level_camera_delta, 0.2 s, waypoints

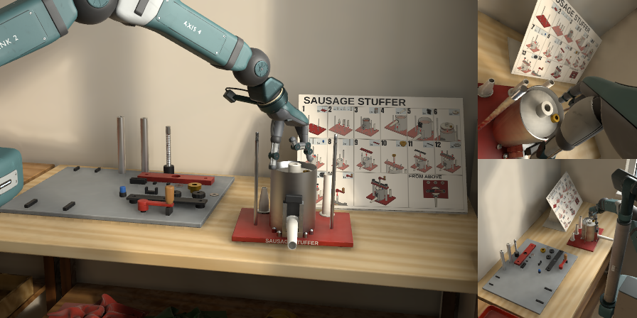R 117 363 1405, 6 100 -6, 78 -1 62, 65, tips 15 -8 124, 15 101 125, 6 44 74. Base. Camera 1391, 0 25 97, 100 -1 0

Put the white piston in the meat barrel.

R493500481495492495500t500500500i500500501m500500500 B499500500
